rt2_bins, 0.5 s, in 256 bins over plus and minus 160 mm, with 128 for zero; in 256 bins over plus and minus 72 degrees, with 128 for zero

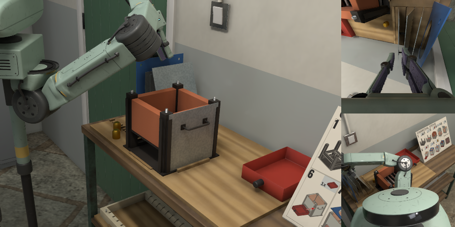R 599 284 253, 46 -6 -89, -55 77 -33, 18. Base. Camera 584 -1082 600, 3 92 -39, 100 -1 4

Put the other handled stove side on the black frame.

0 140 127 106 128 128 128 217 128 128 128
